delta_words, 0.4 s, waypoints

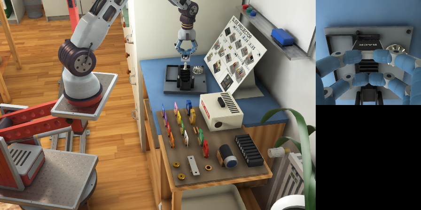R 143 804 1505, 0 100 0, 100 0 -6, 13, tips 18 -15 130, 18 14 131, -18 7 127, -18 -7 127. Base. Camera 924, -1 61 79, 100 1 0

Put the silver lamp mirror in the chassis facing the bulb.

R down 20 near 1 tipaway 0 close 13t500505497i500491496m500499499r500502499 B500500500
